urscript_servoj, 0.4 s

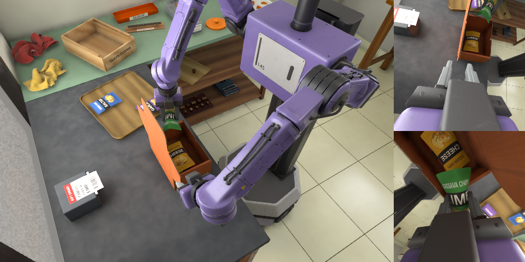R joints 150 -3 9 113 12 -39 -41, 468 -171 135, 5 5 -100, 85 -52 1, 41. L joints 126 2 -2 65 72 -90 -92, 609 127 211, -9 -69 -72, -99 13 0, 34. Torso joints 722. Base. Camera 821 450 934, -38 -49 -78, -79 61 0
servoj([2.6208, -0.0564, 0.1548, 1.9774, 0.2076, -0.6829, -0.7118]) # right
rq_move(144) # right
servoj([2.1929, 0.0315, -0.0303, 1.1414, 1.2531, -1.5629, -1.6008]) # left
rq_move(163) # left
set_torso([0.722])
set_base([0.000, 0.000, 0.0000])

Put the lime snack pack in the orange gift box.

servoj([2.4650, -0.1548, 0.3099, 1.7290, 0.1834, -0.7928, -0.8159]) # right
rq_move(145) # right
servoj([2.1941, 0.0310, -0.0298, 1.1427, 1.2533, -1.5628, -1.6001]) # left
set_base([0.000, 0.000, -0.0004])
